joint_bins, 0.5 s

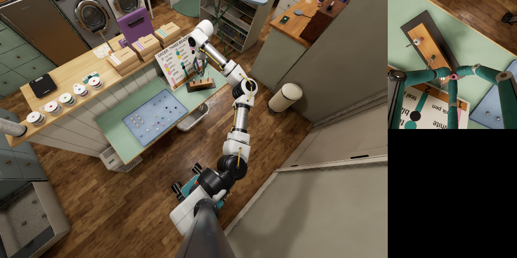R joints 108 60 -83 70 90 -108 -80, 630 -553 201, 0 1 -100, -2 100 1, 11, tips 0 -10 199, 11 7 200, -11 7 200. Torso joints 255. Base. Camera 128 -47 952, 27 -23 -93, -66 -75 0

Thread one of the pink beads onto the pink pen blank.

130 99 126 35 108 134 62 0 128 128 128 128 128 128 128 128 128 128 128 128 128
